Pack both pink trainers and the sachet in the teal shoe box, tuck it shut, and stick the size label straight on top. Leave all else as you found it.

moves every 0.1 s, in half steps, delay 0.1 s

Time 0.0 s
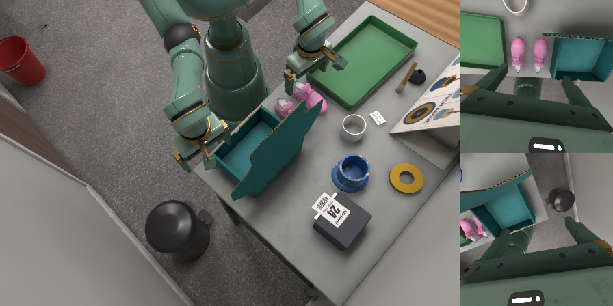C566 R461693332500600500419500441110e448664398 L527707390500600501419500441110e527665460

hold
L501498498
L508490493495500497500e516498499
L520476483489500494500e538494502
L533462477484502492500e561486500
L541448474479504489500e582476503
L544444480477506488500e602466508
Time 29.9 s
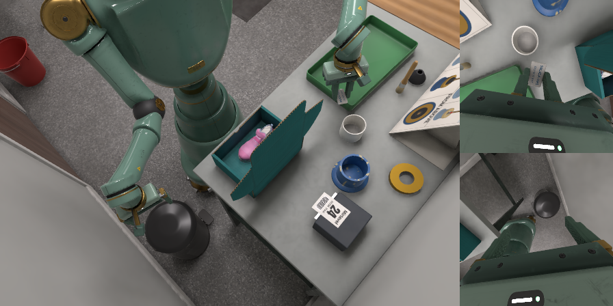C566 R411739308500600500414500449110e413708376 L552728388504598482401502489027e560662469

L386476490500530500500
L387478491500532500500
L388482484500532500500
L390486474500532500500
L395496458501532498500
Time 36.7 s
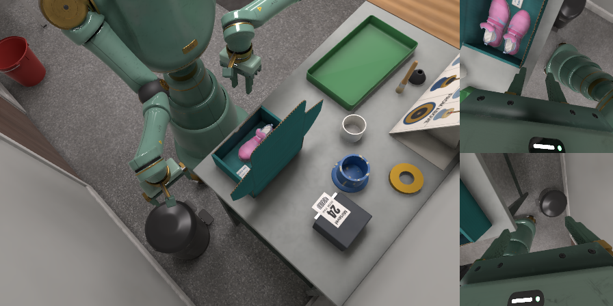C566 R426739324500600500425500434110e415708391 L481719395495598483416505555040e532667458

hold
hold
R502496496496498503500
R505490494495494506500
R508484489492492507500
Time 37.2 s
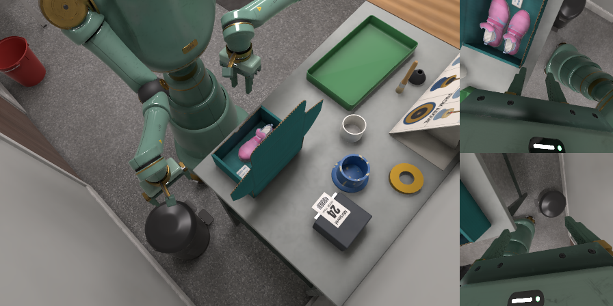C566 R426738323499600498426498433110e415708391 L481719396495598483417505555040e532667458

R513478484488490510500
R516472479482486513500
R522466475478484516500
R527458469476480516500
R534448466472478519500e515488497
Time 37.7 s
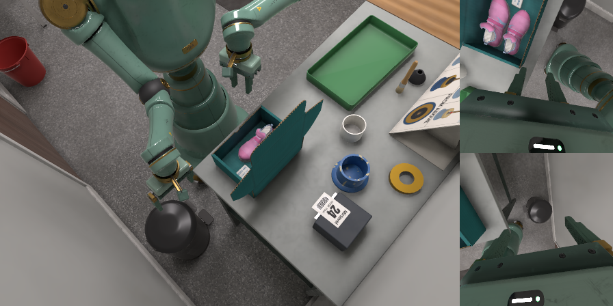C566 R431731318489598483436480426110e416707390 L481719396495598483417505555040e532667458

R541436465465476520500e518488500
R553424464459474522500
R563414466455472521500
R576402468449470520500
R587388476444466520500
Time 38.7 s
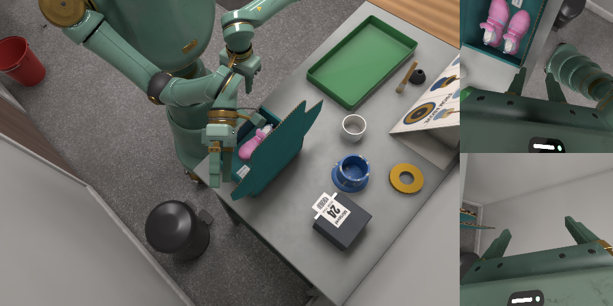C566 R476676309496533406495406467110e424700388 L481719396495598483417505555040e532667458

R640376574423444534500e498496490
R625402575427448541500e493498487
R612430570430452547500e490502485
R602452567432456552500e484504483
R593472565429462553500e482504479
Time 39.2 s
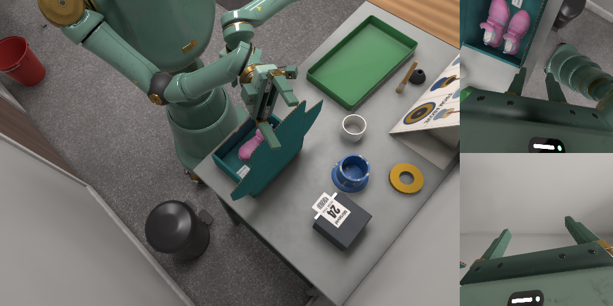C566 R510649328541476412530412538110e425698386 L481719396495598483417505555040e532667458

R583488566430464551500e480504478
R575502569428466550500e480504478
R567510571423468548500e481502476
R557516573419470543500e482498475
R546514576414470538500e485492472
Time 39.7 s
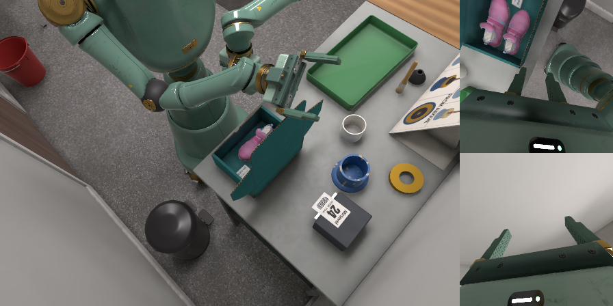C566 R531648347578457455538475589110e421699382 L481719396495598483417505555040e532667458

R535508575408474533500e490484468
R523496568399478524500e496476464
R511486560391480517500e501466460
R501474550383484508500e504456457
R492468541378486499500e509448457
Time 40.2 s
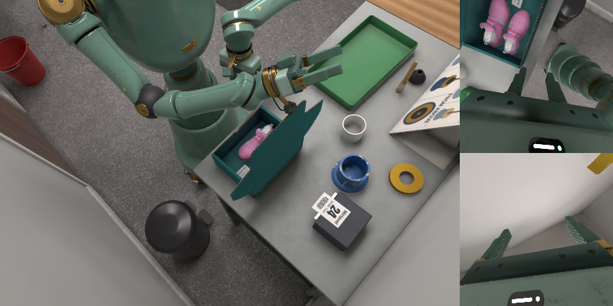C566 R538648366592463511517564575110e420694374 L481719396495598483417505555040e532667458

R481462533378486492500
R474464523377486485500
R469472515379484481500
R465482511384480480500
R462494507391476483500
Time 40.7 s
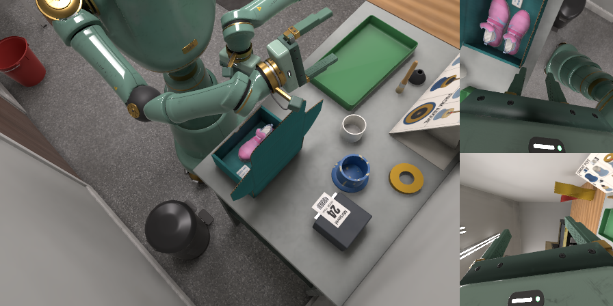C566 R532641373585491551524595478110e422679363 L481719396495598483417505555040e532667458

R461508505400472488500
R460524499408468495500
R456536493413466502500
R455544483420466510500
R452550475428468516500
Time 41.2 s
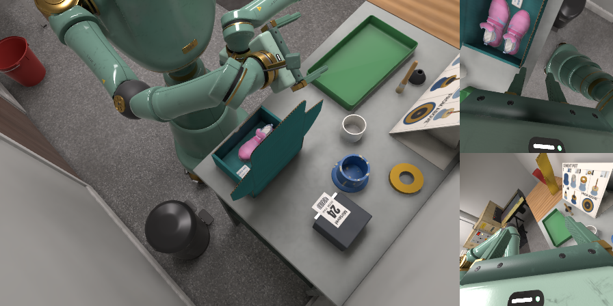C566 R522647372569537562545545423110e422662356 L481719396495598483417505555040e532667458

R450552467435468520500
R447552459442472524500
R446546451448476527500
R445538446452478527500
R447530445458482528500
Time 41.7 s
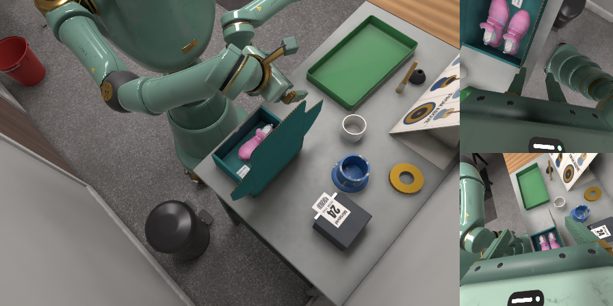C566 R508660361543578545561512422110e422650353 L481719396495598483417505555040e532667458

R447524445464484526500
R453516448467486523500
R457510453473490522500
R463506458477492517500
R469502465481492515500
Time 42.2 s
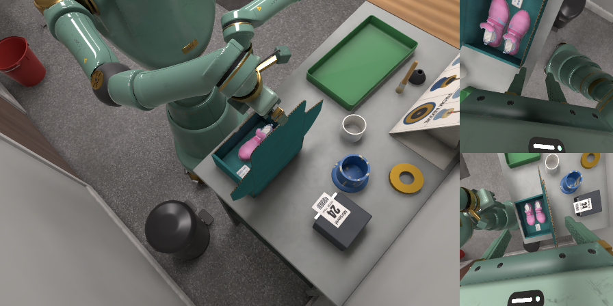C566 R496665347520595523570503428110e421641352 L481719396495598483417505555040e532667458

R475500474485494512500
R482500482491496509500
R489498490495498504500
R496498495496500503500
hold
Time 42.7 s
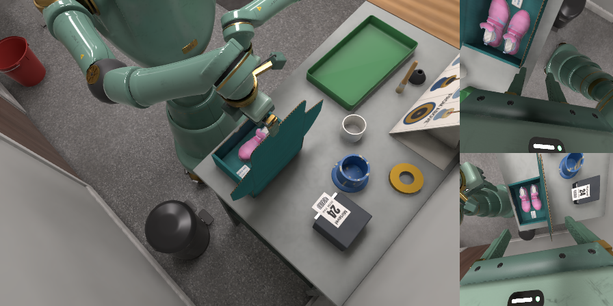C566 R491665341511598514573501431110e420638352 L481719396495598483417505555040e532667458

hold
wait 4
R498498504
hold
hold
hold
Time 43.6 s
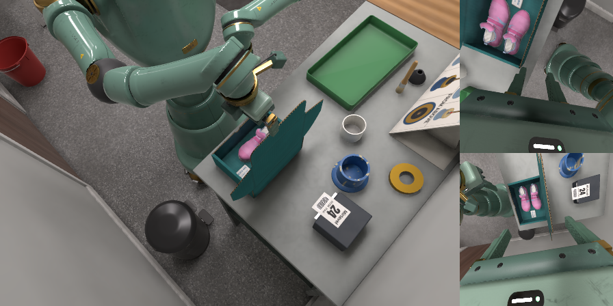C566 R491665342511599513573501431110e420638352 L481719396495598483417505555040e532667458

R488502476500500500460 L523482494496500503500
R476506451500500500460 L550462490495502504500
R466520435501500498460 L571446485495502506500
R465538429501500498469 L580440481492502507500
R466558435 L585442479491504509500
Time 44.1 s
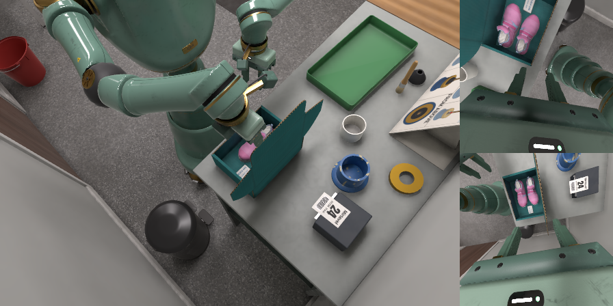C566 R486668331511598514573501431049e418639350 L492710393491597479417504555040e536664463

R473574445 L590446479487504511500
R477582454 L595462478482504518500
R481584463 L596480476477508522500
R482586466 L595502473473510526500
R483582468 L594518472468510531500
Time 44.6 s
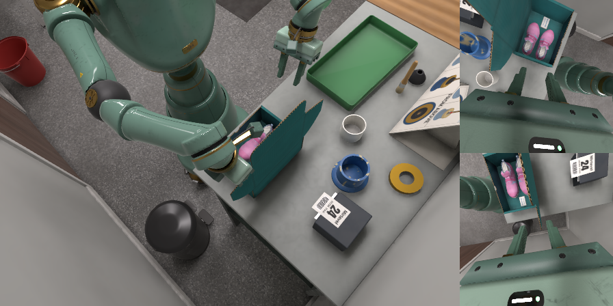C566 R479689318512598514573502431040e414650348 L517700387475590465420501560040e541663475

R486564475 L591530473464510533500
R490542484 L586536475463510532500
R495520493 L567532481469506524500
L545522488480504517500
L522510493489502508500
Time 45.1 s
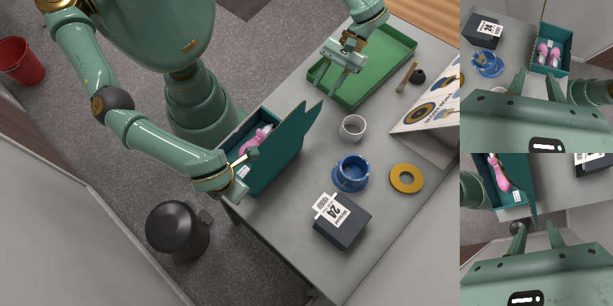C566 R477701313512598514573501431040e413657348 L539708381450567445425499566040e537675478

L504504497496500503500
L498500499
L497500501500500500500
hold
R502502501499500502496 L496502498500500500496
R502522505 L489514487
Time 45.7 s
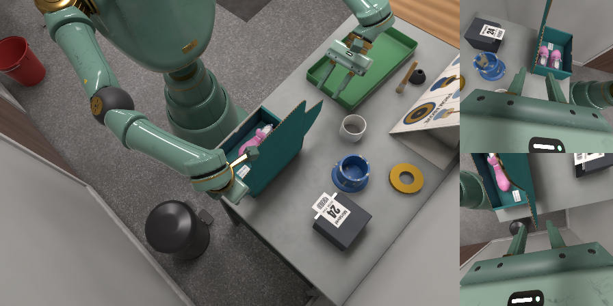C566 R477701313512598514573501431040e413657348 L541709381448564444426499567040e536676476

R504542509 L479528475
R503556511 L472536467
R505560512 L471538465500502500500
R505552512 L473534470
R504540509 L481526476
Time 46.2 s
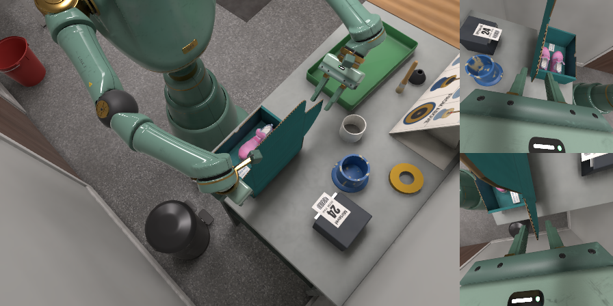C566 R478712315511598514573502431036e413662350 L536716374447564444426498568036e532679469

R502524505 L489514487
hold
hold
hold
hold
hold
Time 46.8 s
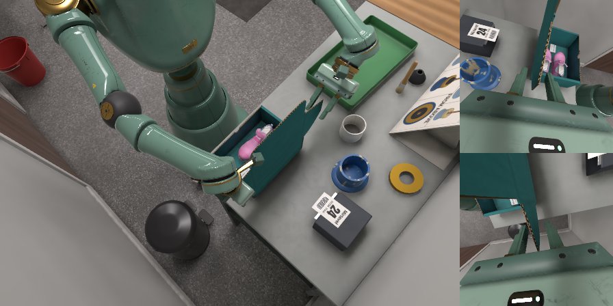C566 R478718316511598514573501431036e414665351 L533720371447564444426498568036e530681466

L499498502
hold
L499498502
hold
hold
R499498502499500502464 L499498502500500500464
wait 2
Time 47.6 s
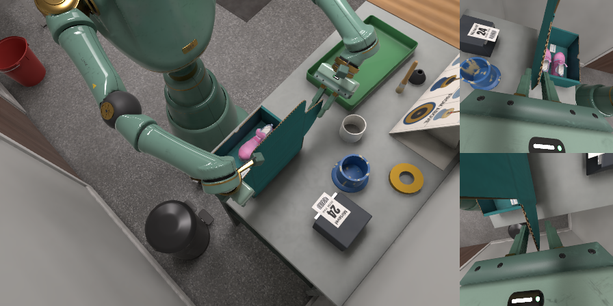C566 R478718316510599513573502431018e414665351 L533720371447564444426498568006e530681467

hold
hold
hold
R493500505501514498500 L494500503499486497500
R490500511499528497500 L488500505499472497500
R487500516499536497500 L483502511499464497500
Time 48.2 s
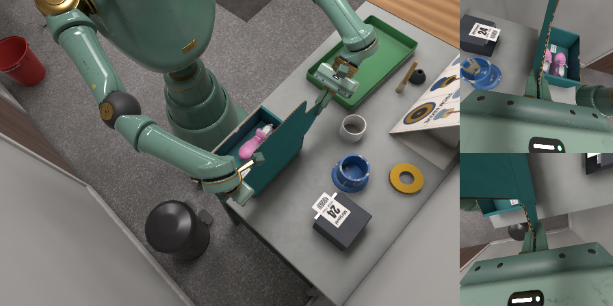C566 R478718316511599512570501428002e412666350 L533720371450564442424499565002e531682469

R486500518501540498500 L481502510500462500500
R488500519502542496500 L481502510498462499500
R490500519500542496500 L478502511498462499500
R489500521500542496500 L477504510498460499500
R491500522500540496500 L477504508496460498500
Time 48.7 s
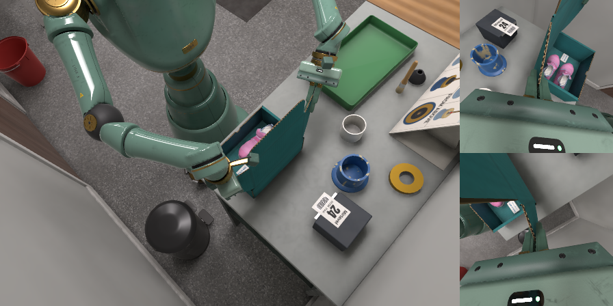C566 R475718320517598505540498408002e399672347 L529720373475564427406502534002e533686485

R492500520499540493500 L476504508496462498500
R493502521499540493500 L477504506495462497500
R493502521497540492500 L478504504495462497500
R494502524497540492500 L478504504493462496500
R494504524498540490500 L476504503492462498500
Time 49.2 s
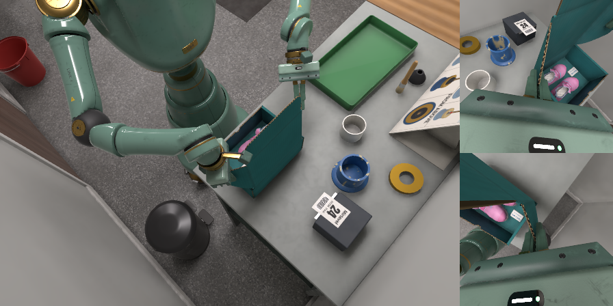C566 R473719326523597495503494400002e390675346 L523720375506560420400506497002e528695491

R497504523497540489500 L478504502490462497500
R497506523498538487500 L479506500488464496500
R497506523496538486500 L479506500488464496500
R499508524497538485500 L479506500488462498500
R500508522497538485500 L480506499486462497500
